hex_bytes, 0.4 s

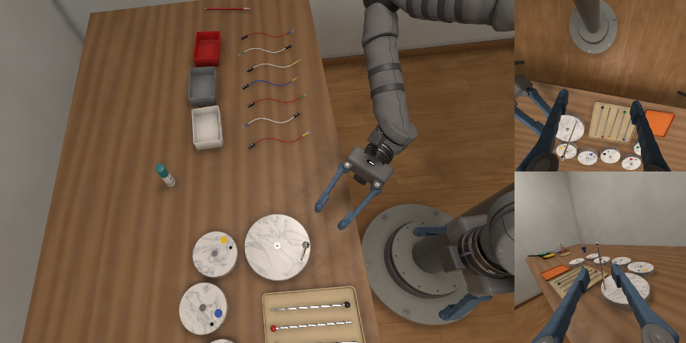R 113 681 215, -65 2 -76, -76 -1 65, 44. L 269 603 84, 0 100 0, 10 0 -99, 124. Camera 814, -6 90 42, 100 7 0

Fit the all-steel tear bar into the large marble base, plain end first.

done
